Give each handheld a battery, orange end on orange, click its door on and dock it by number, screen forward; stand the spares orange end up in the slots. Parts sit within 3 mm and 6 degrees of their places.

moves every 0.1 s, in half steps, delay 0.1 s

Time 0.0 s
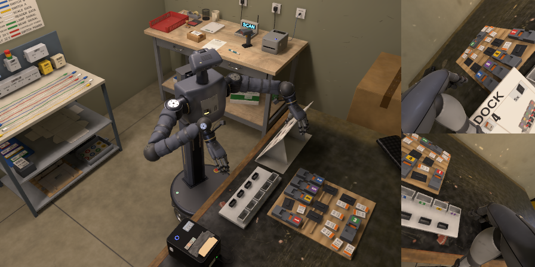C541 R513811547500600500559500419096t515488623i521606624m504606625r487607622l472604602e428801558 L620810611500600500441500581096t515512623i521394624m504394625r487393622l472396602e622803698

hold
L495492506500504500500
L489478513502510502500
L475454528502524504500
L462428543504540504500
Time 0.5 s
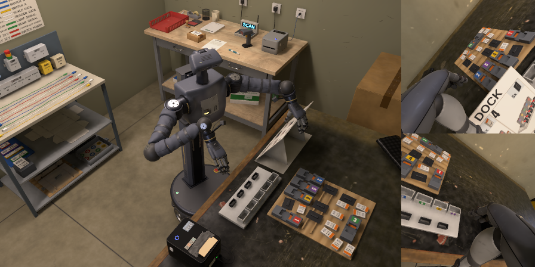C541 R513811547500600500559500419096t515488623i521606624m504606625r487607622l472604602e428801558 L618807613499600501446499584096t515512623i521394624m504394625r487393622l472396602e623802699

L448408560502556504500
L437400573502568504500e504456524
Re500500500 L435408576500572502500e501454530
L439422571496570498500e500462526
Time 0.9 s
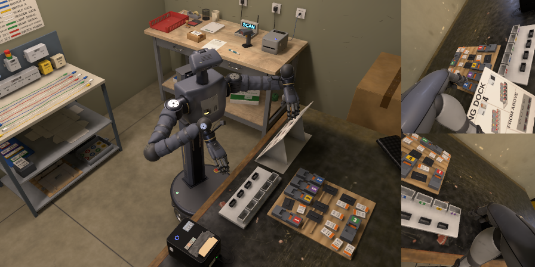C541 R513811547500600500559500419096t515488623i521606624m504606625r487607622l472604602e428801558 L606787626498600503486497599096t515512623i521394624m504394625r487393622l472396602e623795702

L453446556496558498500e498470522
L469468537496540500500e498480520
L484484519498522500500
L493494505
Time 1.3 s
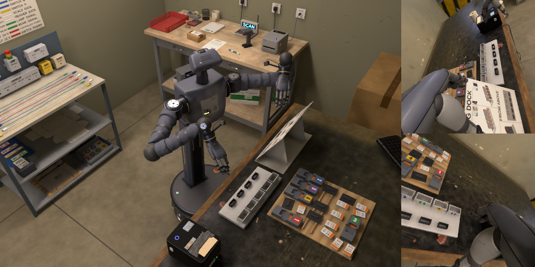C541 R513811547500600500559500419096t515488623i521606624m504606625r487607622l472604602e428801558 L597777636500600500522500597096t515512623i521394624m504394625r487393622l472396602e623789708

hold
hold
hold
B505500505
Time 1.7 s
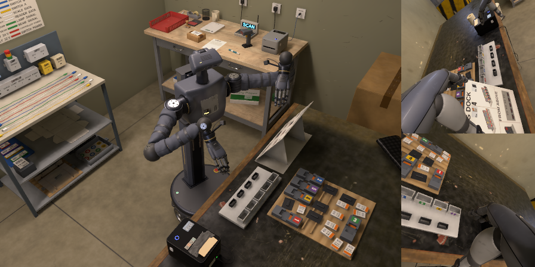C541 R513811547500600500559500419096t515488623i521606624m504606625r487607622l472604602e428801558 L597777637500600500524500597096t515512623i521394624m504394625r487393622l472396602e623788708

B518500518
L504502498 B534501534
R511506493 B543502545
R515506493 B543502544
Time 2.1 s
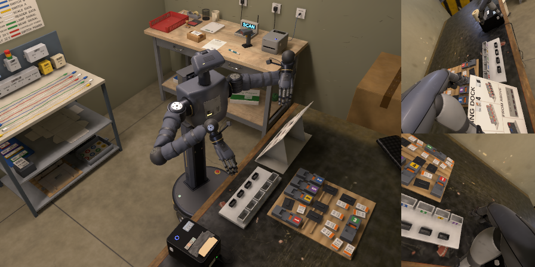C541 R527811542501600500564499423096t515488623i521606624m504606625r487607622l472604602e438801550 L605776638501600500517500598096t515512623i521394624m504394625r487393622l472396602e626788709

L506502501 B533501533
B517500516
R481492508 L483492511 B505500505
hold
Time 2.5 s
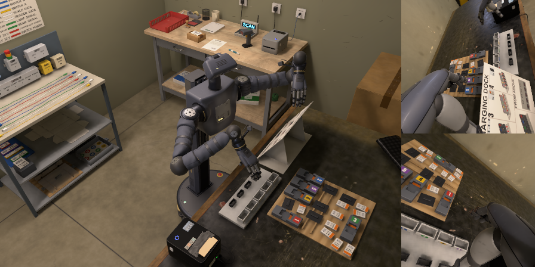C541 R550812535499600501570501429096t515488623i521606624m504606625r487607622l472604602e461801535 L619778637499600500509500600096t515512623i521394624m504394625r487393622l472396602e632788712

B501500501
L504502496 B503500503
B505500505
B505500506
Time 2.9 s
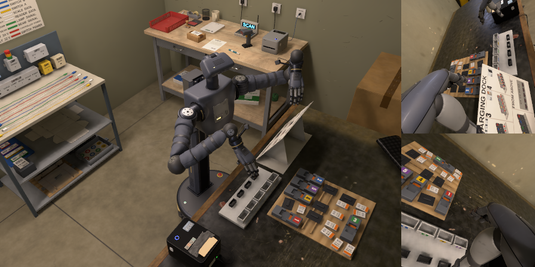C541 R548811536500600500570500429096t515488623i521606624m504606625r487607622l472604602e461801535 L617777638501600500509500600096t515512623i521394624m504394625r487393622l472396602e632788712

B506500506
B506500506
B507500507
B508500509
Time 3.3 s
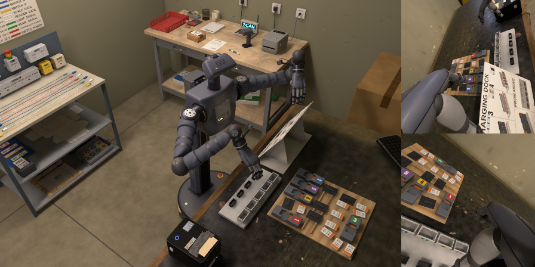C541 R552811535500600500572500430096t515488623i521606624m504606625r487607622l472604602e466801532 L619777639501600500507500600096t515512623i521394624m504394625r487393622l472396602e633788712

B509500509
B509500509
B509500510
B510500511
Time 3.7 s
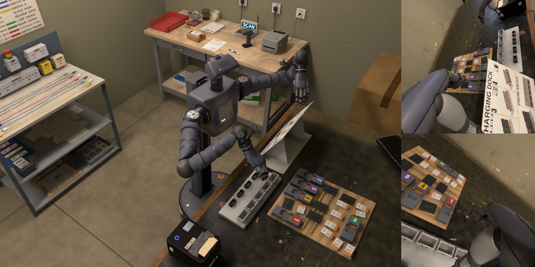C541 R559811534500600500574500432096t515488623i521606624m504606625r487607622l472604602e472801529 L623777639500600500504500600096t515512623i521394624m504394625r487393622l472396602e634788713

B511500511
B511500511
B511500511
B511500511
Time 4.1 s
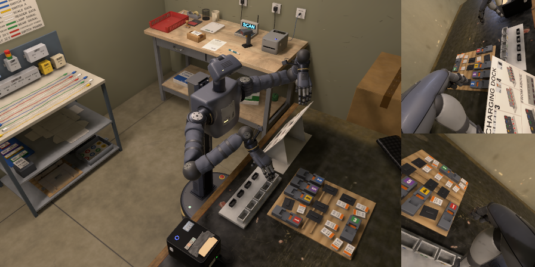C541 R567811533500600500576500435096t515488623i521606624m504606625r487607622l472604602e479801525 L627777640500600500501500600096t515512623i521394624m504394625r487393622l472396602e636788715

B511500511
B511500511
B511500511
B510500511
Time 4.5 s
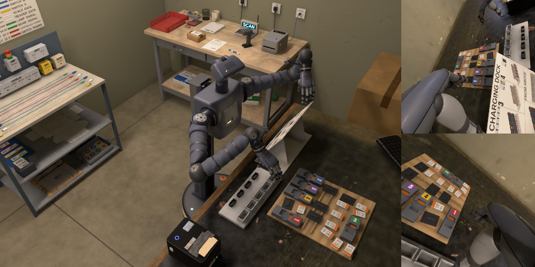C541 R574811532500600500578500437096t515488623i521606624m504606625r487607622l472604602e487801521 L631777641500600500498500600096t515512623i521394624m504394625r487393622l472396602e638788716

B510500511
B510500510
B509500509
B509500509
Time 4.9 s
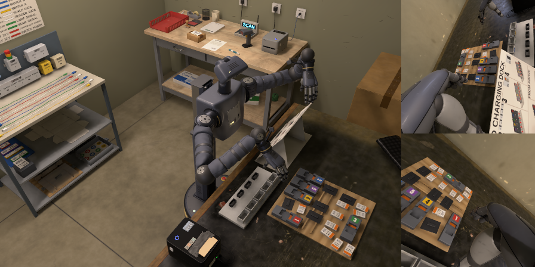C541 R581811531500600500580500440096t515488623i521606624m504606625r487607622l472604602e495801518 L635777642500600500495500600096t515512623i521394624m504394625r487393622l472396602e639788717

B508500508
B508500508
B507500507
B506500506
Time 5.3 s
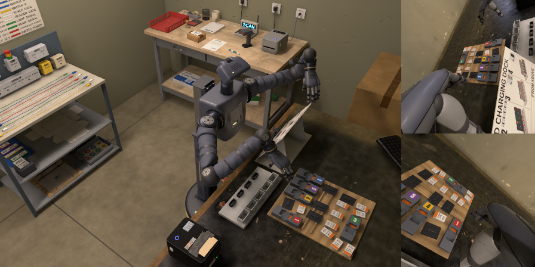C541 R587811531500600500581500442096t515488623i521606624m504606625r487607622l472604602e501801515 L638777643500600500492500600096t515512623i521394624m504394625r487393622l472396602e641788718

B505500505
B504500504
B503500503
B502500502
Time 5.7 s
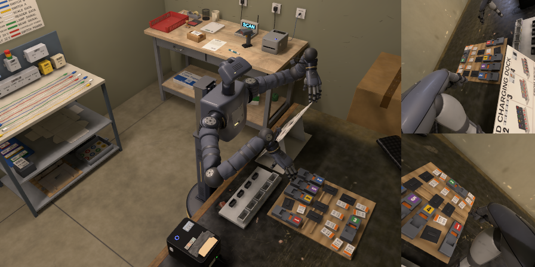C541 R591811531500600500582500443096t515488623i521606624m504606625r487607622l472604602e506801514 L640777643500600500491500600096t515512623i521394624m504394625r487393622l472396602e641788719

hold
hold
hold
hold
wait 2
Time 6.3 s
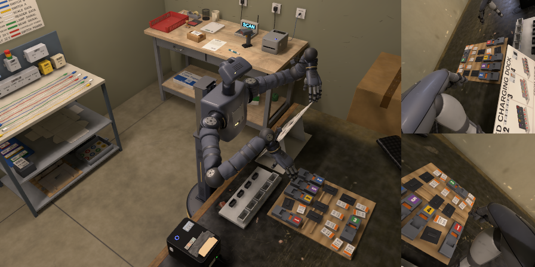C541 R591811531500600500582500443096t515488623i521606624m504606625r487607622l472604602e507801514 L640777643500600500491500600096t515512623i521394624m504394625r487393622l472396602e642788719

hold
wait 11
R491490505500494500500
R479476512500488500500
R460454522500478500500
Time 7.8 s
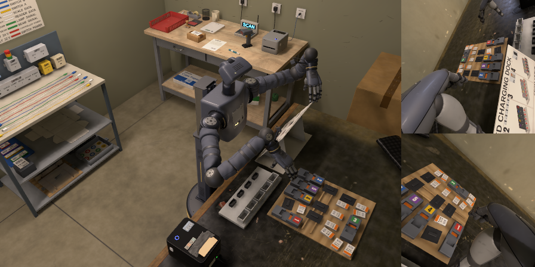C541 R590810531500600500584500445096t515488623i521606624m504606625r487607622l472604602e506800513 L641777643500600500491500600096t515512623i521394624m504394625r487393622l472396602e642788719

R441436533500466500500
R422424545500454500500
R407418552500446500500
R398420557500442500500
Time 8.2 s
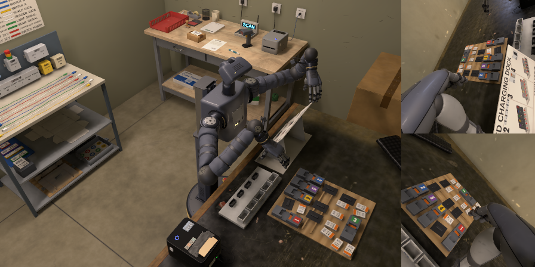C541 R577796539500600500595500470096t515488623i521606624m504606625r487607622l472604602e499796513 L641777643500600500491500600096t515512623i521394624m504394625r487393622l472396602e642788719

R398426557502440502500
R405440554502442502500
R415454547502450502500
R439470535502464502500
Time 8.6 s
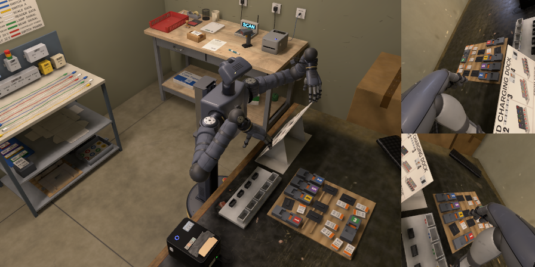C541 R556782551501600499599499512096t515488623i521606624m504606625r487607622l472604602e489791514 L640777643500600500491500600096t515512623i521394624m504394625r487393622l472396602e642788719

R462482523502476502500
R481494510502488502500
hold
R500500500
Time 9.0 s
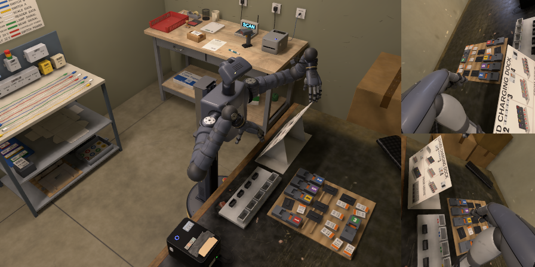C541 R549779555500600500597500526096t515488623i521606624m504606625r487607622l472604602e486790514 L640777643500600500491500600096t515512623i521394624m504394625r487393622l472396602e642788719

R500500500500500500500
hold
B500500505
B500500515
B500500527
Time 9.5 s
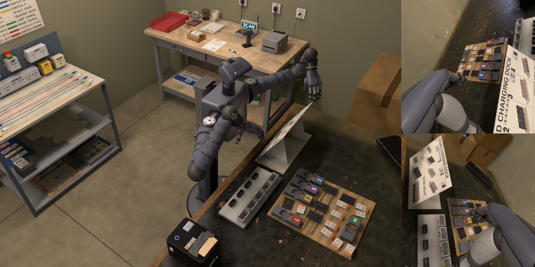C541 R549779555500600500596500526096t515488623i521606624m504606625r487607622l472604602e486791514 L640777644500600500490500600096t515512623i521394624m504394625r487393622l472396602e641788719

R504498502 L502500504 B500500538
B500500547
B500500556
R500500502 L500500502 B500500563
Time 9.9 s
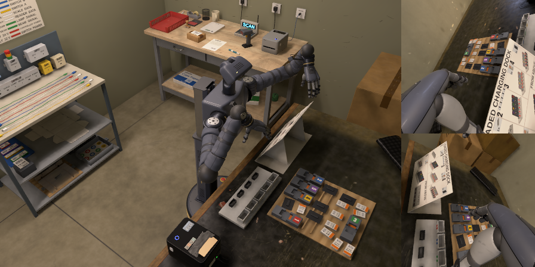C541 R559779559500600500593500536096t515488623i521606624m504606625r487607622l472604602e501790512 L641777657500600500480500598096t515512623i521394624m504394625r487393622l472396602e634788732

R500500502500498500500 B500500569
B500500574
L500500502 B500500579
B500500581
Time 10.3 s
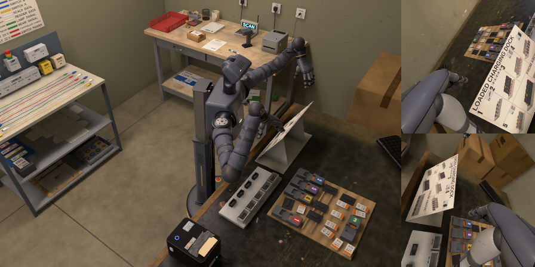C541 R577779569500600500584500555096t515488623i521606624m504606625r487607622l472604602e530791511 L637777681500600500461500592096t515512623i521394624m504394625r487393622l472396602e615788753

B500500581
B500500580
B500500578
B500500574
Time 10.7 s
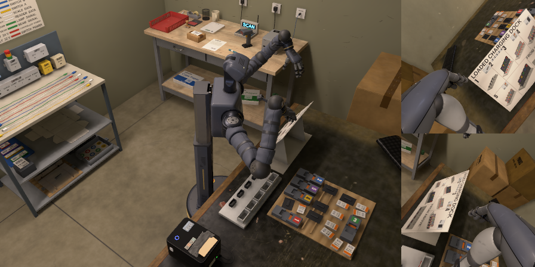C541 R595779585500600500568500573096t515488623i521606624m504606625r487607622l472604602e563791518 L627777709500600500440500580096t515512623i521394624m504394625r487393622l472396602e588788773

B500500569
B500500562
B500500554
B500500545
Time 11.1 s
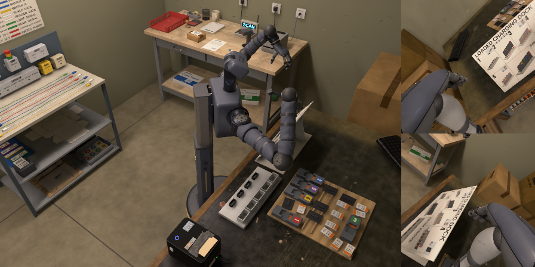C541 R607779602500600500552500586096t515488623i521606624m504606625r487607622l472604602e590791530 L613777730500600500425500566096t515512623i521394624m504394625r487393622l472396602e562788785

B500500535
L500500496 B500500524
R500500496 B500500514
R500500496500502500500 L502500496
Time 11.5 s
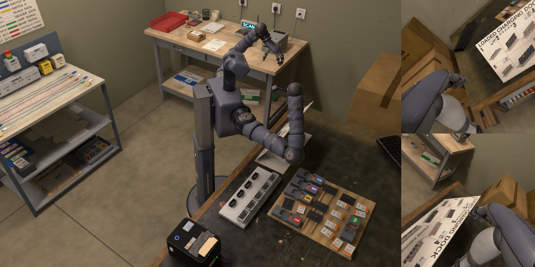C541 R612779613500600500542500591096t515488623i521606624m504606625r487607622l472604602e603791538 L604777740500600500418500557096t515512623i521394624m504394625r487393622l472396602e547788789

hold
hold
hold
R498500500
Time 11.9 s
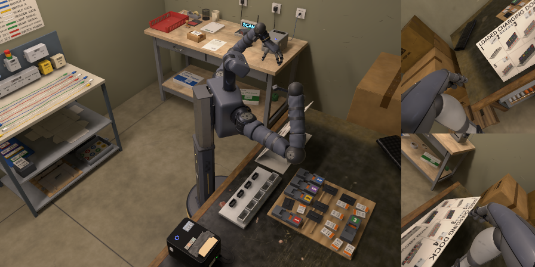C541 R612779613500600500542500591096t515488623i521606624m504606625r487607622l472604602e603790539 L603777740500600500417500556096t515512623i521394624m504394625r487393622l472396602e546788789

hold
hold
hold
Rm500499500
Ri498500500m500488501r500494501l500499501
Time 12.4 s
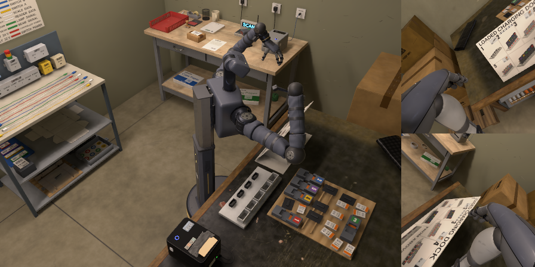C541 R612779613500600500542500591096t515488623i521606624m504606625r487607622l472604602e603790539 L603777740500600500418500557096t515512623i521394624m504394625r487393622l472396602e546788789

Ri496500500m500457488r500467498l502482507
Ri495500500m501442464r502439474l505451500
Rm502457455r502446453l507438474
Ri498500500m502481466r505471452l505458454
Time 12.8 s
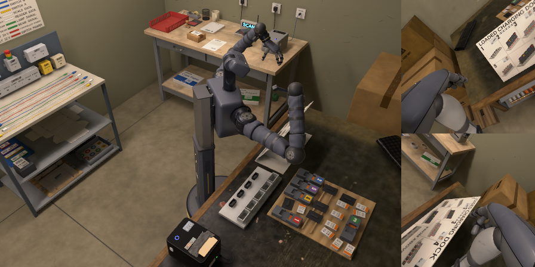C541 R612779613500600500542500591076t515488623i517605624m505553601r486555608l474567608e603790539 L603777740500600500418500557096t515512623i521394624m504394625r487393622l472396602e546788789

Rm501496486r502495473l504485462
Rm500498493r500499492l500501482
Rm500500495r500500495l501501493
R502502496t500507501i500493501l500500496
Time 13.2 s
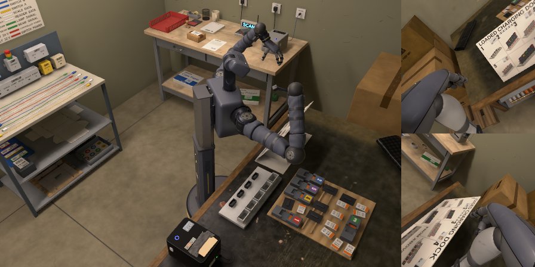C541 R612779613500600500542500591072t515488623i515606624m506543576r490540570l478539563e603790539 L603777740500600500418500557096t515512623i521394624m504394625r487393622l472396602e546788789

R507508485t500512501i500489501m500500499
R515518467500502498500t500513501i500487501
R525532444498504498500t500513500i500486500
R535544427498504498500t500513500i500486500
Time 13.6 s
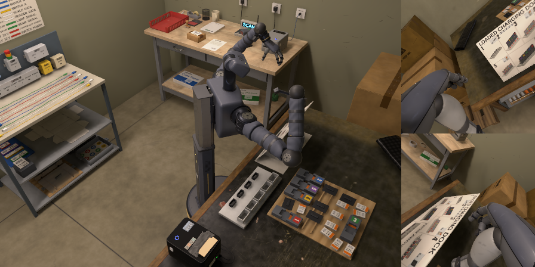C541 R615782608501600500543500590052t515501624i515592625m506543574r490540566l478539560e599792535 L603777740500600500418500557096t515512623i521394624m504394625r487393622l472396602e546788789

R540552417498504496500t500513500i500487500
R540554413496504496500t500506500i500495500e328440442
R542560409497506494500t501518498i501483498m500500497r500500498l500501498e350434470
R547568404499506494500t500503500i500499500m501500500r499500500l501500500
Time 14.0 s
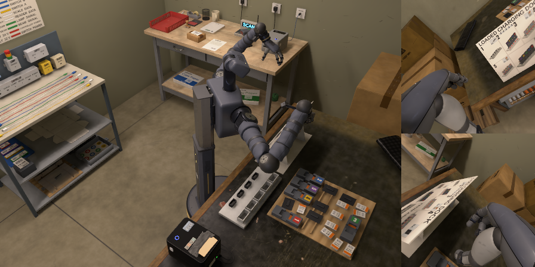C541 R623793590502600498545501589032t515514624i516578625m506543574r490540566l478539559e570787522 L603777740500600500418500557096t515512623i521394624m504394625r487393622l472396602e546788789

R549574400499506494500t500503500i500496500
R551576400496506496500t499495501i499507501m500500502r500500501l500500501
R549578400496506496500
R547578402496506496500
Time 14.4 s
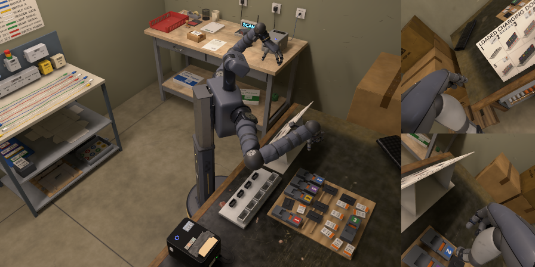C541 R634809569506600496549501587026t515518624i515575625m507543574r490540566l479539559e552780521 L603777740500600500417500557096t515512623i521394624m504394625r487393622l472396602e546788789

R547576404497506494500i500501500
R547576406497506494500t500499500
R547578406496506496500
R549580406496504496500
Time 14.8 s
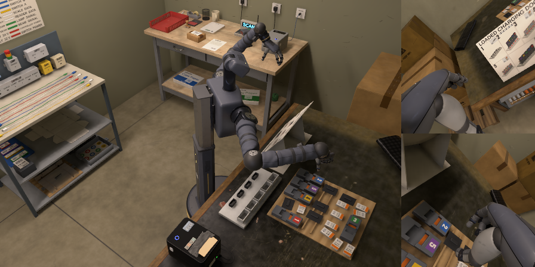C541 R644825548509599494553500585029t515517625i515577625m506543575r490540566l478539559e551780521 L603777740500600500418500557096t515512623i521394624m504394625r487393622l472396602e546788789

R549582406496504496500
R546582408496506496500
R546584410496506496500
R546584414496504496500
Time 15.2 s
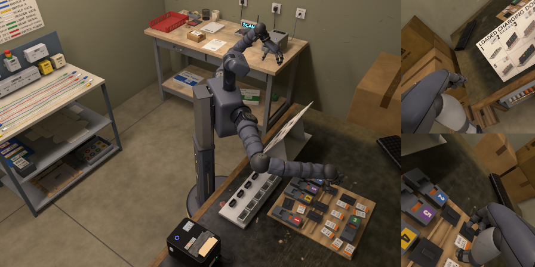C541 R654843528511599492557500582029t515516625i515577625m506543575r490540566l478539559e559785520 L603777740500600500418500557096t515512623i521394624m504394625r487393622l472396602e546788789

R541578423496504496500
R534566437498504496500
R524546458
R516526475498502498500
